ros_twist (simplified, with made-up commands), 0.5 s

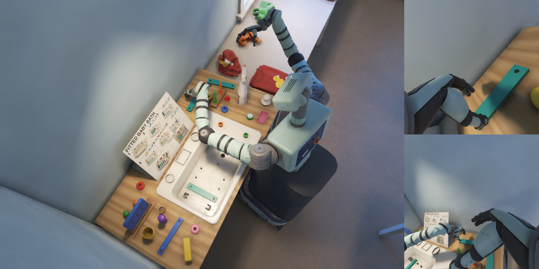R 551 -217 461, -30 83 -47, 94 35 0, 81, tips 12 -9 103, 18 88 104, 3 89 106. L 683 119 157, 0 0 -100, -98 -22 0, 52, tips 12 -7 105, 18 -71 106, 4 -72 106. Base. Camera -157 727 1597, 38 -28 -88, -71 -70 -8

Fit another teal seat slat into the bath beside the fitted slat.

right_twist: {linear: {x: 0.000, y: -0.001, z: 0.000}, angular: {x: 0.00, y: 0.00, z: 0.00}}
right_gripper: {position: 0.081}
right_thumb: {thumb_x: 0.000, thumb_y: 0.000, thumb_z: 0.000}
right_index: {index_x: 0.000, index_y: 0.000, index_z: 0.000}
right_middle: {middle_x: 0.000, middle_y: 0.000, middle_z: 0.000}
left_twist: {linear: {x: 0.019, y: -0.008, z: -0.036}, angular: {x: 0.01, y: 0.00, z: 0.14}}
left_gripper: {position: 0.052}
left_thumb: {thumb_x: 0.000, thumb_y: 0.000, thumb_z: 0.000}
left_index: {index_x: 0.000, index_y: 0.000, index_z: 0.000}
left_middle: {middle_x: 0.000, middle_y: 0.000, middle_z: 0.000}
cmd_vel: {linear: {x: 0.000, y: 0.000}, angular: {z: 0.000}}
